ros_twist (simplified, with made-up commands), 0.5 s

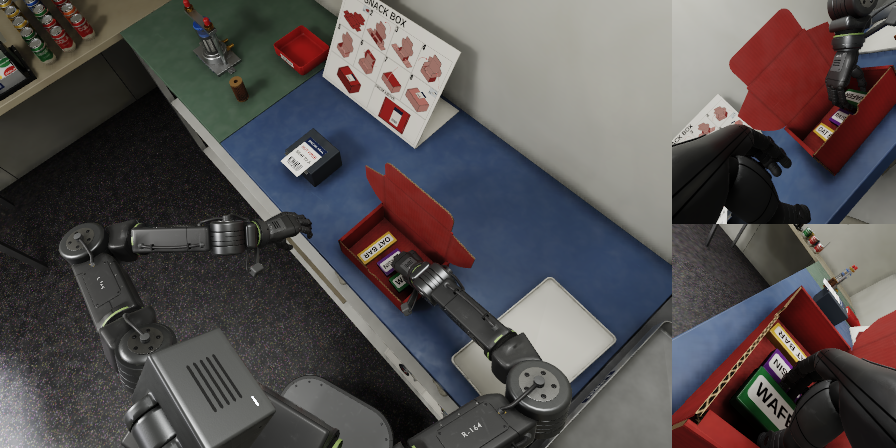R 515 -76 884, 12 -6 -99, 40 92 -1, 39, tips 12 11 105, 18 63 105, 3 63 105, -10 63 102, -23 59 92. L 441 173 1009, 16 -9 -98, -85 49 -18, 40, tips 13 -14 105, 18 -66 106, 3 -66 105, -11 -66 102, -23 -68 92. Base. Camera 165 -218 1979, 33 31 -90, 48 -87 -12

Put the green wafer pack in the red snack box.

right_twist: {linear: {x: 0.000, y: 0.001, z: -0.011}, angular: {x: 0.00, y: 0.00, z: 0.00}}
right_gripper: {position: 0.024}
right_thumb: {thumb_x: 0.000, thumb_y: 0.000, thumb_z: 0.000}
right_index: {index_x: 0.000, index_y: 0.000, index_z: 0.000}
right_middle: {middle_x: 0.000, middle_y: 0.000, middle_z: 0.000}
right_ring: {ring_x: 0.000, ring_y: 0.000, ring_z: 0.000}
right_little: {little_x: 0.000, little_y: 0.000, little_z: 0.000}
left_twist: {linear: {x: -0.001, y: 0.000, z: 0.000}, angular: {x: 0.00, y: 0.00, z: 0.00}}
left_gripper: {position: 0.040}
left_thumb: {thumb_x: 0.000, thumb_y: 0.000, thumb_z: 0.000}
left_index: {index_x: 0.000, index_y: 0.000, index_z: 0.000}
left_middle: {middle_x: 0.000, middle_y: 0.000, middle_z: 0.000}
left_ring: {ring_x: 0.000, ring_y: 0.000, ring_z: 0.000}
left_little: {little_x: 0.000, little_y: 0.000, little_z: 0.000}
cmd_vel: {linear: {x: 0.000, y: 0.000}, angular: {z: 0.000}}
